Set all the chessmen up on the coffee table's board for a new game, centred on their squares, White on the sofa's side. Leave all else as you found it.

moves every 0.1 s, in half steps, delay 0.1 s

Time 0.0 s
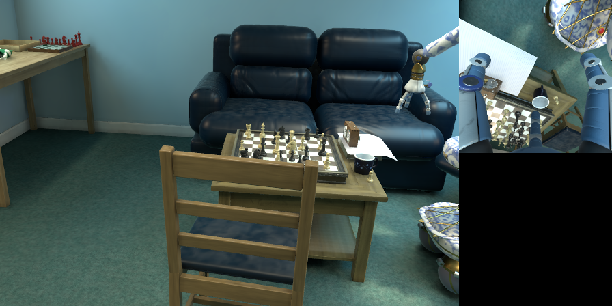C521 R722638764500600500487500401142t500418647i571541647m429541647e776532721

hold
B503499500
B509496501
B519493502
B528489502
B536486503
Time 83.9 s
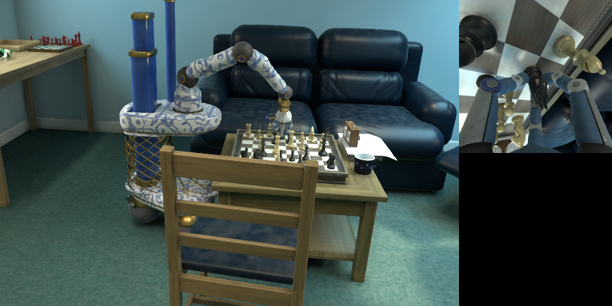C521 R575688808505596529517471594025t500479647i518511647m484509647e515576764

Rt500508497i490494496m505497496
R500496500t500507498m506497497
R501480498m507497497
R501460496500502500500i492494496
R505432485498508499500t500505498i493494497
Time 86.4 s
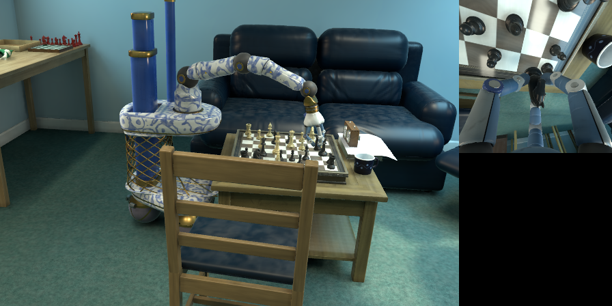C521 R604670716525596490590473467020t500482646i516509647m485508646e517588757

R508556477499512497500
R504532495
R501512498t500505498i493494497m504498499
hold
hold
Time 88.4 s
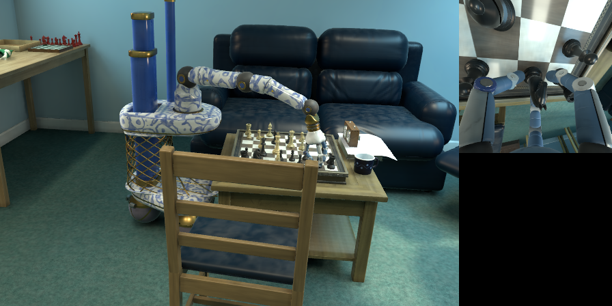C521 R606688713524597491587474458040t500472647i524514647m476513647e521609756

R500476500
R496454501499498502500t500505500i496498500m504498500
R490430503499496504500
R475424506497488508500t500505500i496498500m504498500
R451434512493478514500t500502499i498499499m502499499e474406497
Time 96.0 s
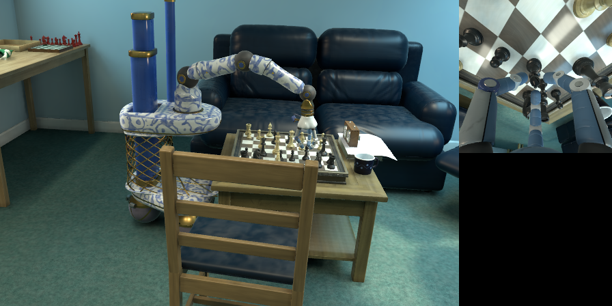C521 R595679735508600496599492511029t500477646i520512646m481511647e518586760

R500510500t500504500
Rt500504500i497498500m504497500
Rt500504500i497498500m504498500
Rt500504500i497498500m504498500
Rt500504500i497498500m505498500
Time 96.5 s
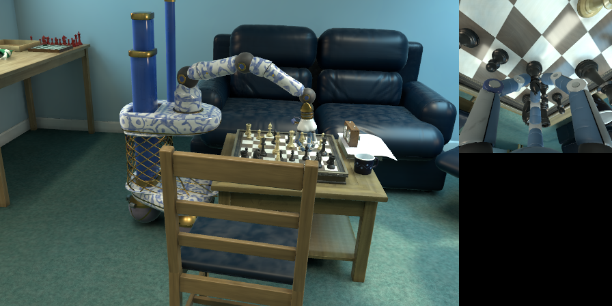C521 R595681735508600496599492511019t500483646i516509646m485508647e519588760

Rt500504500i497498500m505497500
Rt500504500i496498500
Rt500501499i498499499m503498498
Rt500504497i494496496m507496495
R500498500t500507496i491494494m510494493
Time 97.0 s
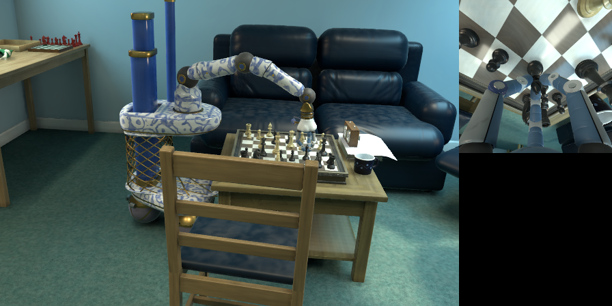C521 R595681735508600496599492511012t500486647i514508647m489507648e519588760

R499486496i491495495m509495495
R498474487
R494466464
R490468439
R487478423
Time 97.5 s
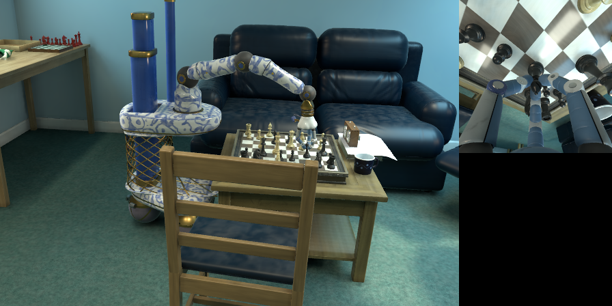C521 R595677731508600496599492511010t500487646i513507646m490506646e517586759

R487492423
R490506439
R493516461
R496512482
hold
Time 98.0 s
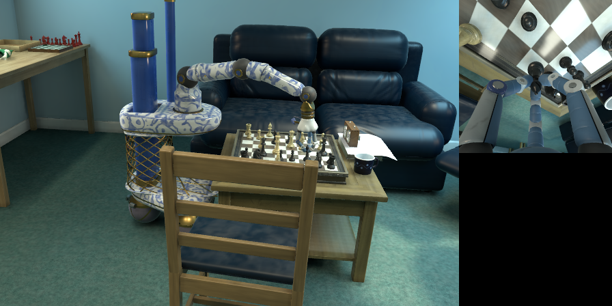C521 R592675715508600497599492511010t500487646i513507646m490506646e516594753

hold
hold
R503510499501500504500
R501522496502500507500
R501528498502500507500
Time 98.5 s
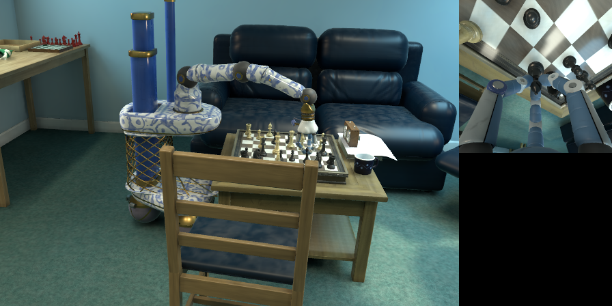C521 R592677714506600497599494511010t500487646i513507646m490506646e517597753

R499520497503500503500t500505498i494496497m506496497
R501514498t500502499i498499499m502499499
R500510500500500500500t500499500i501500500m499500500
Rt500499500i501501500m499501500
Rt500498500i502501500m498501500
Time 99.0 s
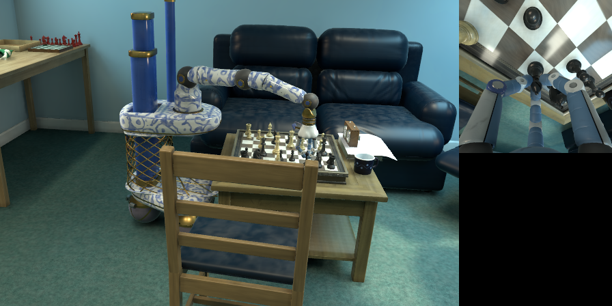C521 R592682714504600498599496511012t500486646i514508646m489507646e519605753

Rt500497500i502501500m498501500
Rt500493500i505503500m493504500
Rt500492500i507504500m491505500
Rt500495500i505503500m493504500
R500496500t500498501i501501501
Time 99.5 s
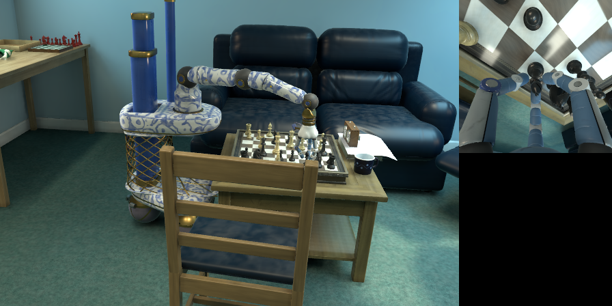C521 R592682714504600498599496511027t500478646i520511646m482511646e519605753

R500484500m499500501
R497468503500498500500t500501500m502499500
R489448513499490502500t500502499i498499499m503498499
R480438527501480503500t500506498i493496497m507496497
R465446545501466504500t500501500i498499499m502499499
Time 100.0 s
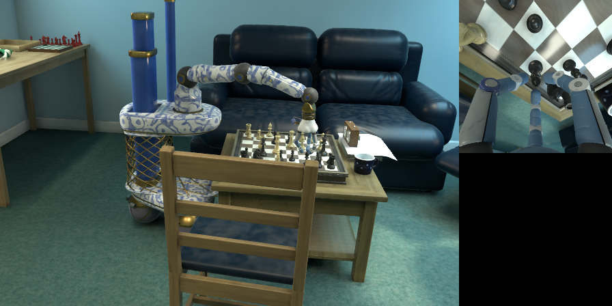C521 R591674715504600498599497516027t500479646i519511646m482511646e518598753

R450468561502454505500t500503499i495497498m504497498e458400500
R449500564502452505500t500498502i502501502m497501502
R456526556502458505500t500498501
R472538537502472505500
R486538516501488503500
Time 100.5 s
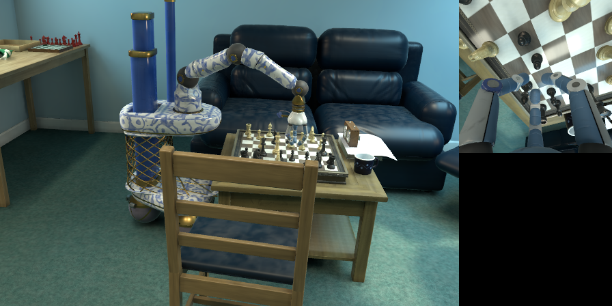C521 R579672730500600499586500551024t500480647i517510647m482510646e509577754

R496524505
R499508502
hold
hold
R500514500
R499530502
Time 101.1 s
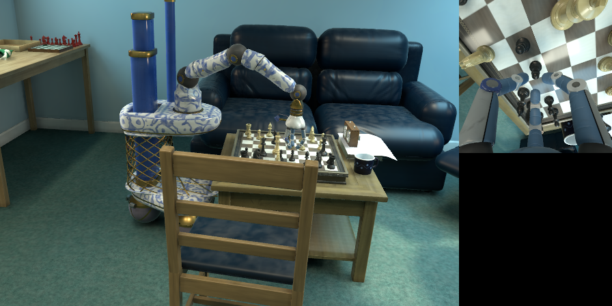C521 R578676731500600500585500553025t500479647i517510647m482510647e509577754

R499534502
R500526500t500503500i497498500m503499500
R500518500t500505500i495497500m505498500
R500512500t500505500m505497500
Rt500505500i495497500m505497500
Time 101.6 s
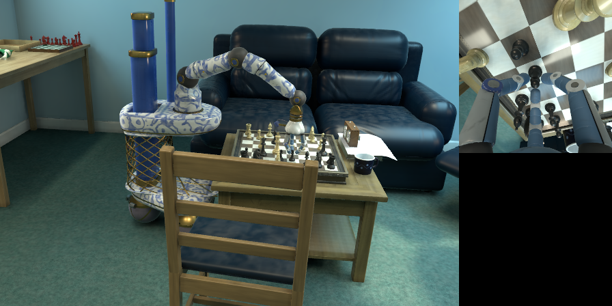C521 R578683731500600500585500553021t500482647i515509647m484509647e511581753

Rt500505500i495497500m505497500
Rt500505500i495497500m505497500
Rt500502499i497498498m503498498
Rt500505497i493496495m507496495
Rt500508495i489494493m511494493
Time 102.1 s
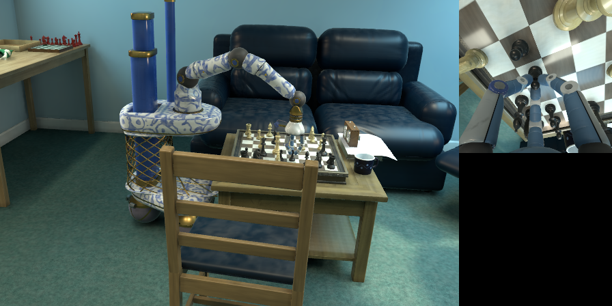C521 R578684731500600500585500553011t500486648i511507648m488507648e511581753

Ri490494494m510494494
hold
hold
R501496498
R503492497
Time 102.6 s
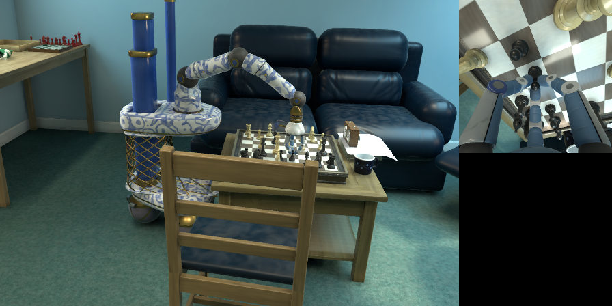C521 R578684731500600500585500553009t500487646i510506646m489506646e511581753

R505496493
R505502491t500505497i493496496m507496496
R505506493t500502499i498498499m503499499
R503508497t500499500i501500500m499500500
Rt500499500i501501500m499501500
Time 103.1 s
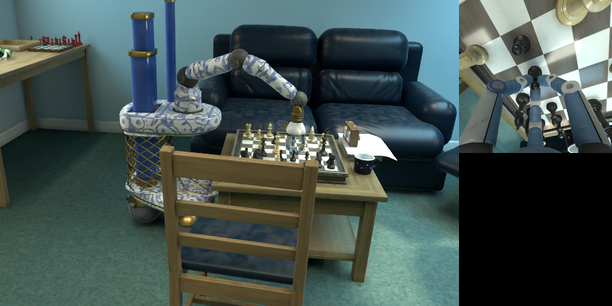C521 R580684729500600500585500553010t500486646i511506647m488506647e511583753

R500502500t500498500i501501500m498501500
Rt500498500i502502500m498501500
Rt500494500i506504500m494503500
Rt500494500i506504500m494503500
Rt500497500i505502500m496503500
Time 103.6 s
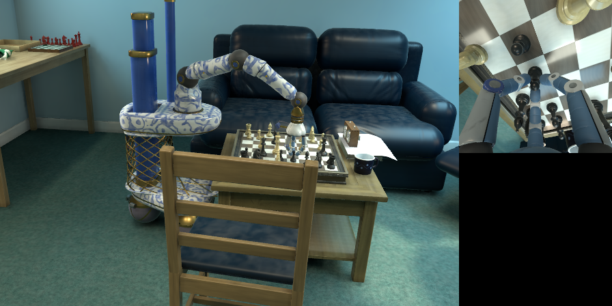C521 R580685729500600500585500553020t500481646i515509647m484509646e512584753

R500496500t500498500i503501500m498502500
R497482501t500495500i505503500m495503500
R495464502
R483442507
R467430514i502501500
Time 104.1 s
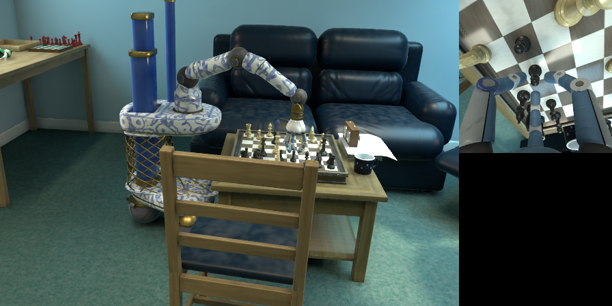C521 R579680730500600500585500553034t500475646i522513647m478512646e511581753

R445432523
R429446532502502501500
R416464538
R411478540
R409486539501502503500
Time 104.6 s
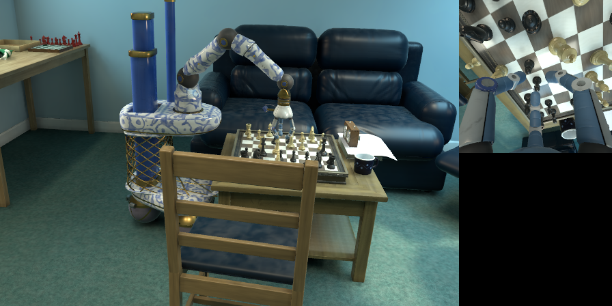C521 R562666737501600500585500552037t500474646i523513647m477513647e498561757

R412492536
R434504529
R456514520502502501500
R480514510
hold
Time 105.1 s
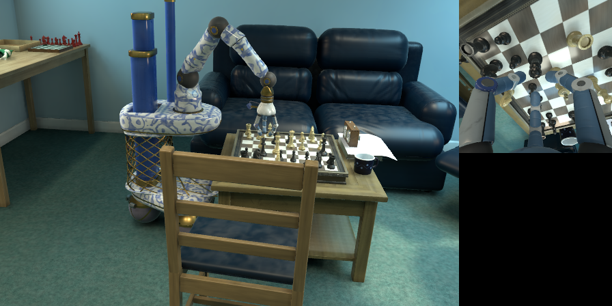C521 R545666745501600500586499551037t500474646i523513647m477513647e487549762

hold
hold
R500518500
R499536502
R501542503e519520483
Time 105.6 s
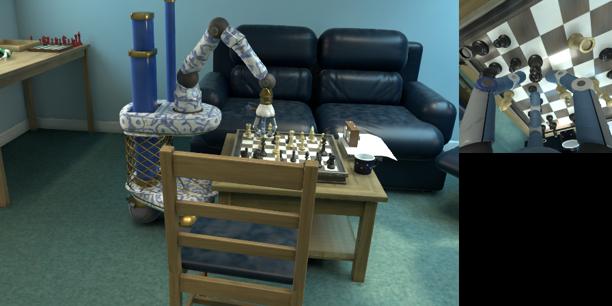C521 R544669745500600501586500551037t500474646i523513647m477513647e487550762

R501536503t500502500i498498500m502499500e516518485
R500524500t500504500i496497500m504498500e512512491
R500512500t500504500m504498500e505506498
Rt500504500i495498500m504498500e503502499
Rt500504500i495498500m504498500
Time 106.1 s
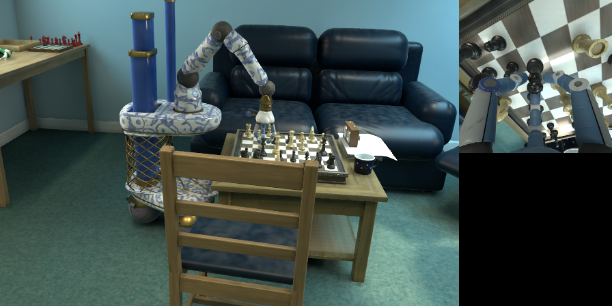C521 R545676745500600500586500551029t500478646i520511647m480511647e491554759

R500500500t500504500i495498500m504498500
Rt500504500i495497500m504497500
Rt500504500i495497500m504497500
Rt500504500i495497500m504497500
Rt500499500i499499500m505498500
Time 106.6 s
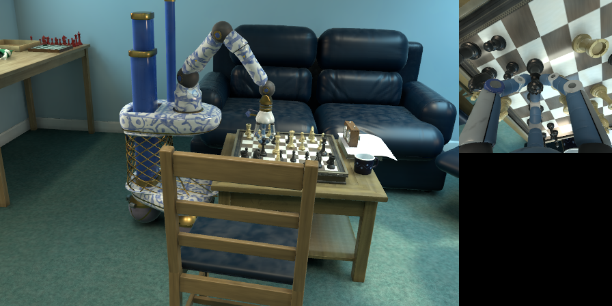C521 R545676745500600500586500551016t500483647i513508647m486508647e491554759

Rt500502499i496497498m504498498
R500496500t500506497i492495495m508496495
R501482498t500509496i489494493m509495494
R504466495
R516444486i491495495m508496496
